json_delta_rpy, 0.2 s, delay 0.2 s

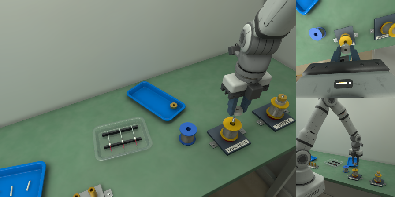R 488 -147 139, 1 0 -100, 2 -100 0, 30. Base. Camera 113 195 608, 72 -16 -68, -26 -96 -5

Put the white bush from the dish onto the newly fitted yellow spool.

{"arm": {"position": {"x": -0.1, "y": 0.2, "z": -8.0}, "rotation": {"roll": 0.0, "pitch": 0.0, "yaw": 0.2}, "grip": 0.22}}
